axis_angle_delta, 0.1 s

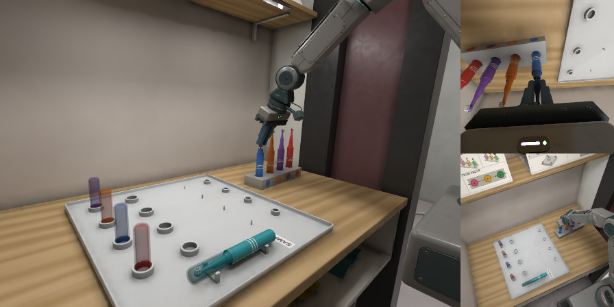R 644 7 159, 42 1 -91, -2 100 0, 12. Base. Camera 102 627 284, 73 -65 -21, -66 -75 3

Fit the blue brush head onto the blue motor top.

position: 0.0 0.1 -1.3; rotation: 0.00 0.99 0.11 0.2; gripper: 0.0
base: 0.0 0.0 0.0
